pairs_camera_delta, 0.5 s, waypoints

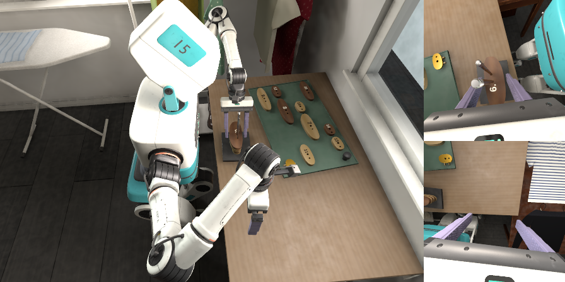R 114 195 815, 2 59 81, -2 81 -59, 128. L 105 -30 1216, 2 86 51, -100 2 1, 68. Base. Camera 1866, -2 -59 -80

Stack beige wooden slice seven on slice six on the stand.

L: position x=+38 y=-50 z=+3 rotation rx=+0.0 ry=+0.0 rz=-0.1 | base forward=+0 left=+0 turn_left=+0.0
